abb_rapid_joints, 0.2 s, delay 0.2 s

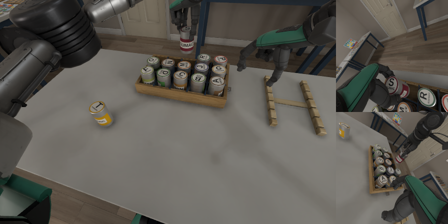R joints 107 53 -91 106 95 -56 0, 535 -99 975, 2 0 -100, 60 80 2, 71, tips 15 4 125, 24 90 126, 7 90 126, -10 40 66, -21 39 60. L joints 103 16 -82 60 52 -95 81, 688 129 996, 0 0 -100, -74 -67 0, 43, tips 15 -16 124, 24 -74 126, 6 -74 125, -10 -42 56, -22 -42 51. Torso joints 205. Base. Head 17 43. Camera 153 23 1244, 57 22 -79, 29 -96 -5
T_ROB_R: MoveAbsJ [107.5,52.5,-90.8,105.6,94.6,-55.8,0.3], vmax, fine, tool0;
T_ROB_R: g_MoveTo 70.5;
T_ROB_R: Set_thumb [15.2,4.2,124.6];
T_ROB_R: Set_index [23.9,89.7,125.8];
T_ROB_R: Set_middle [6.8,89.8,126.0];
T_ROB_R: Set_ring [-10.0,40.0,65.8];
T_ROB_R: Set_little [-21.3,39.1,59.8];
T_ROB_L: MoveAbsJ [103.4,16.3,-82.4,60.3,51.5,-95.1,81.3], vmax, fine, tool0;
T_ROB_L: g_MoveTo 43.1;
T_ROB_L: Set_thumb [15.1,-15.9,124.2];
T_ROB_L: Set_index [24.0,-74.4,125.6];
T_ROB_L: Set_middle [6.4,-73.6,125.4];
T_ROB_L: Set_ring [-10.2,-42.0,56.1];
T_ROB_L: Set_little [-21.7,-41.8,50.9];
Set_torso [204.5];
Set_base [0.0,0.0,0.0];
Set_head [17.1,43.0];

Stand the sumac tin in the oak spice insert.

T_ROB_R: MoveAbsJ [107.4,52.6,-90.8,105.6,94.6,-55.8,0.3], vmax, fine, tool0;
T_ROB_R: g_MoveTo 71.2;
T_ROB_R: Set_thumb [15.3,4.3,124.6];
T_ROB_R: Set_index [23.8,89.0,125.7];
T_ROB_R: Set_middle [6.8,89.1,126.0];
T_ROB_R: Set_ring [-10.1,40.0,65.4];
T_ROB_R: Set_little [-21.7,39.7,59.1];
T_ROB_L: MoveAbsJ [103.4,14.2,-82.5,58.4,50.8,-95.5,82.6], vmax, fine, tool0;
T_ROB_L: g_MoveTo 28.5;
T_ROB_L: Set_thumb [15.9,-30.2,122.2];
T_ROB_L: Set_index [22.7,-66.9,124.5];
T_ROB_L: Set_middle [6.3,-68.0,123.4];
T_ROB_L: Set_ring [-10.4,-42.2,55.9];
T_ROB_L: Set_little [-21.2,-41.8,50.8];
Set_head [16.9,42.9];
